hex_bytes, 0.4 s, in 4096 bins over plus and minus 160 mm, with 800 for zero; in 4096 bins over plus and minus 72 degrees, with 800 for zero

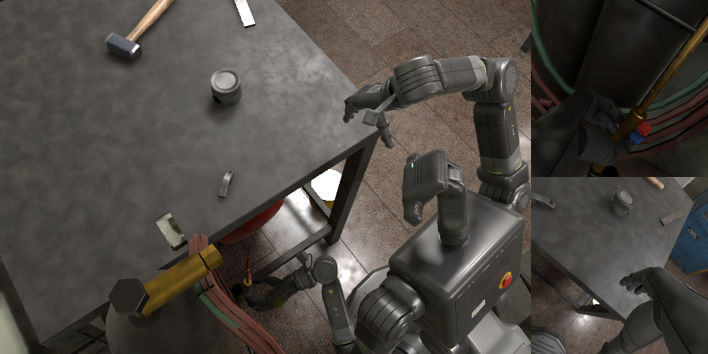R 213 916 559, 16 97 -18, -64 24 73, 96, tips 15 -12 123, 21 106 124, 4 106 125, -13 107 122, -28 104 102. L -59 1392 330, -85 42 32, 38 6 92, 16, tips 15 -35 125, 23 -67 124, 3 -65 123, -12 -79 121, -28 -85 109. Camera 2019, -1 90 44, 100 1 0

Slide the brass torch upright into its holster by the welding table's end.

7FF80280480080080000080080080080080080080080080080080080080080080086184495B8E87D9777FE8800800800800800800800800800800800800800800800
